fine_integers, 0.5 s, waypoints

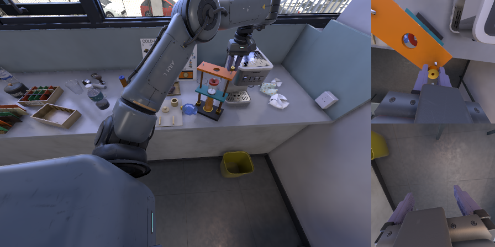R 531 -256 947, 0 0 -100, 0 -100 0, 94. L 507 626 1361, -1 -1 -100, 99 -15 -1, 25. Base. Head 81 55. Camera 172 71 1718, 9 57 -82, 99 -16 0
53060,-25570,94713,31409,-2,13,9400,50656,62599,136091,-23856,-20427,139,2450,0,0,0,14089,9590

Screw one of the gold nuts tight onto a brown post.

52967,-25562,94673,31420,0,-1,9400,51346,63199,135817,-23824,-20438,29,1400,-9,-2,2,13934,9570
